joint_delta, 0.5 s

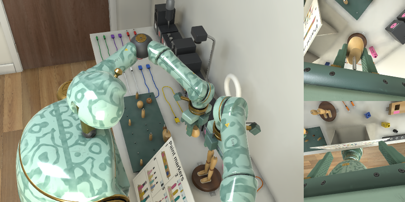R joints 136 33 -101 103 -94 115 -150, 412 -131 455, 0 0 -100, 0 -100 0, 110. L joints 111 29 -102 101 132 -100 32, 467 113 281, 0 1 -100, 93 37 0, 32. Torso joints 337. Base. Camera 1 -618 1322, 26 64 -72, 94 -33 4

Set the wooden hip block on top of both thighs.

L438372554296494445258491 B500500500
